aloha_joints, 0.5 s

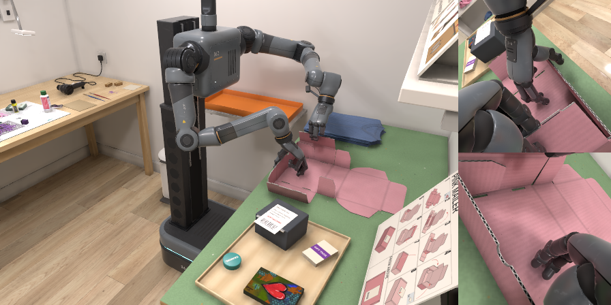R joints 8 14 -28 112 14 -88 9, 486 -102 29, -21 -10 -97, 87 43 -23, 78, tips 17 1 124, 28 97 124, 6 93 124, -13 41 66. L joints 63 52 -67 105 89 -61 -25, 533 44 125, 0 16 -99, -6 99 16, 0, tips 16 -40 123, 24 -54 125, 6 -55 125, -14 -43 56. Torso joints 676. Base. Camera 904 -1203 741, -47 74 -49, 85 53 1
[1.103, 0.901, -1.171, 1.839, 1.546, -1.060, -0.441, 0.00, 0.016, -0.040, 0.123, 0.024, -0.054, 0.125, 0.006, -0.055, 0.125, -0.014, -0.043, 0.056, 0.142, 0.248, -0.489, 1.951, 0.246, -1.536, 0.160, 0.81, 0.017, 0.001, 0.124, 0.028, 0.097, 0.124, 0.006, 0.093, 0.124, -0.013, 0.041, 0.066, 0.676, 0.000, 0.000, 0.000]

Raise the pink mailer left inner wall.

[1.104, 0.965, -1.098, 1.876, 1.652, -1.046, -0.480, 0.14, 0.016, -0.030, 0.123, 0.025, -0.065, 0.125, 0.006, -0.064, 0.124, -0.014, -0.042, 0.059, 0.158, 0.246, -0.499, 1.904, 0.254, -1.558, 0.160, 0.94, 0.017, -0.007, 0.124, 0.028, 0.099, 0.125, 0.006, 0.101, 0.125, -0.013, 0.041, 0.066, 0.676, 0.000, 0.000, 0.000]
